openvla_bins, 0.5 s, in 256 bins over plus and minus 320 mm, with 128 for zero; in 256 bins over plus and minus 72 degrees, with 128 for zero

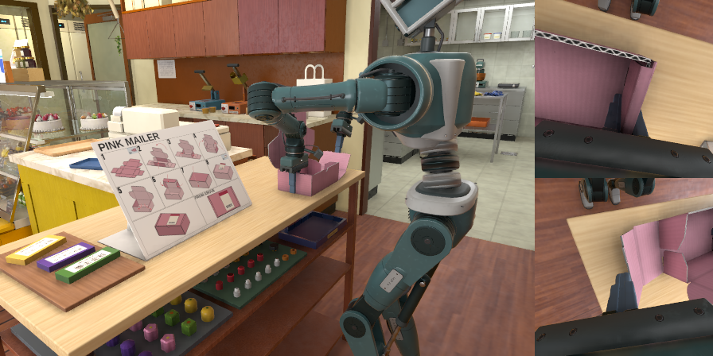R 294 -113 1541, -19 98 -4, -53 -14 -83, 0. L 93 38 1290, 0 96 29, -58 24 -78, 9. Base. Camera 430, -2 -96 -29

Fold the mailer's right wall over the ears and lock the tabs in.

117 121 109 95 122 150 91 128 128 128 128 128 128 14 128 128 128
